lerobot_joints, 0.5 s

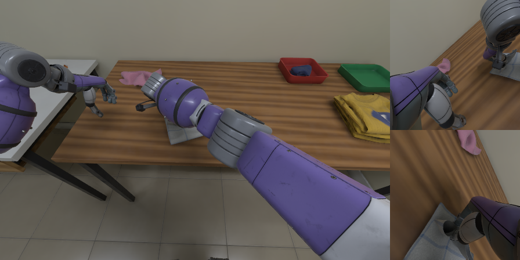R joints 90 -16 -65 36 21 -80 35, 602 67 24, -20 -37 -90, 96 11 -26, 0, tips 13 43 124, 21 50 126, 3 52 127, -11 42 119. L joints 59 51 -16 108 55 -81 11, 539 294 164, 0 0 -100, -97 26 0, 50, tips 15 -15 124, 21 -79 125, 4 -79 126, -13 -79 122. Torso joints 414. Base. Head 0 52. Camera 168 0 508, 62 0 -78, 0 -100 0
{"right_j1.pos": 90.2, "right_j2.pos": -16.0, "right_j3.pos": -65.1, "right_j4.pos": 35.7, "right_j5.pos": 21.1, "right_j6.pos": -79.9, "right_j7.pos": 34.8, "right_grip.pos": 0, "right_thumb_x.pos": 12.5, "right_thumb_y.pos": 42.5, "right_thumb_z.pos": 124.1, "right_index_x.pos": 21.4, "right_index_y.pos": 50.1, "right_index_z.pos": 125.6, "right_middle_x.pos": 2.8, "right_middle_y.pos": 52.0, "right_middle_z.pos": 126.7, "right_ring_x.pos": -11.2, "right_ring_y.pos": 42.3, "right_ring_z.pos": 118.8, "left_j1.pos": 59.0, "left_j2.pos": 51.2, "left_j3.pos": -16.4, "left_j4.pos": 107.8, "left_j5.pos": 54.6, "left_j6.pos": -81.5, "left_j7.pos": 11.1, "left_grip.pos": 52, "left_thumb_x.pos": 14.8, "left_thumb_y.pos": -14.6, "left_thumb_z.pos": 124.4, "left_index_x.pos": 21.2, "left_index_y.pos": -79.2, "left_index_z.pos": 125.4, "left_middle_x.pos": 4.2, "left_middle_y.pos": -79.4, "left_middle_z.pos": 125.5, "left_ring_x.pos": -12.7, "left_ring_y.pos": -79.4, "left_ring_z.pos": 121.7, "t1.pos": 413.8, "forward.pos": 0.0, "left.pos": 0.0, "turn_left.pos": 0.0, "pan.pos": 0.0, "tilt.pos": 51.7}

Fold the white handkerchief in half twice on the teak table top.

{"right_j1.pos": 89.1, "right_j2.pos": -6.8, "right_j3.pos": -69.4, "right_j4.pos": 50.2, "right_j5.pos": 26.8, "right_j6.pos": -76.9, "right_j7.pos": 42.8, "right_grip.pos": 5, "right_thumb_x.pos": 15.8, "right_thumb_y.pos": 35.1, "right_thumb_z.pos": 124.3, "right_index_x.pos": 20.5, "right_index_y.pos": 58.4, "right_index_z.pos": 124.4, "right_middle_x.pos": 4.3, "right_middle_y.pos": 57.8, "right_middle_z.pos": 124.8, "right_ring_x.pos": -12.6, "right_ring_y.pos": 57.2, "right_ring_z.pos": 121.6, "left_j1.pos": 59.2, "left_j2.pos": 51.3, "left_j3.pos": -16.4, "left_j4.pos": 107.9, "left_j5.pos": 54.6, "left_j6.pos": -81.7, "left_j7.pos": 11.2, "left_grip.pos": 52, "left_thumb_x.pos": 14.9, "left_thumb_y.pos": -14.3, "left_thumb_z.pos": 124.4, "left_index_x.pos": 21.2, "left_index_y.pos": -79.5, "left_index_z.pos": 125.4, "left_middle_x.pos": 4.3, "left_middle_y.pos": -79.8, "left_middle_z.pos": 125.5, "left_ring_x.pos": -12.6, "left_ring_y.pos": -80.0, "left_ring_z.pos": 121.7, "t1.pos": 412.5, "forward.pos": 0.0, "left.pos": 0.0, "turn_left.pos": 0.0, "pan.pos": -0.1, "tilt.pos": 51.7}
